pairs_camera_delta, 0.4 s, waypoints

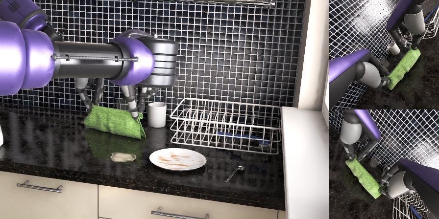R -115 7 1787, 3 91 41, 18 -41 90, 0, tips 26 67 218, 42 91 220, 10 90 220, -18 75 98, -39 73 89. L -300 -25 1875, 4 91 40, -72 30 -63, 0, tips 25 -66 218, 42 -88 220, 11 -91 219, -17 -75 98, -39 -73 89. Camera 614, 4 -96 -27

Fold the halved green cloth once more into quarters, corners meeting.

R: position x=+1 y=+2 z=-3 rotation rx=+0.1 ry=+0.1 rz=-0.1 thumb thumb_x=+3 thumb_y=+24 thumb_z=-9 index index_x=-4 index_y=-12 index_z=-5 middle middle_x=+0 middle_y=-12 middle_z=-6 ring ring_x=+0 ring_y=+1 ring_z=-1 little little_x=+1 little_y=-1 little_z=+0 | L: position x=-3 y=+3 z=-3 rotation rx=+0.1 ry=+0.3 rz=+0.1 thumb thumb_x=+3 thumb_y=-25 thumb_z=-8 index index_x=-4 index_y=+12 index_z=-5 middle middle_x=-1 middle_y=+11 middle_z=-6 ring ring_x=+0 ring_y=+0 ring_z=+0 little little_x=+1 little_y=+1 little_z=+0
